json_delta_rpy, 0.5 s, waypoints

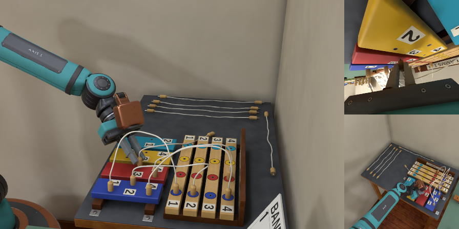R 443 -419 62, 14 -78 -61, 98 18 0, 13. Base. Camera 45 -1278 642, 46 78 -43, 86 -51 0

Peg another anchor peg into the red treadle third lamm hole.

{"arm": {"position": {"x": 0.9, "y": -0.6, "z": -13.5}, "rotation": {"roll": 0.5, "pitch": 0.0, "yaw": 0.1}, "grip": 0.00}, "base": {"forward": -0.1, "left": -0.1, "turn_left": 0.0}}
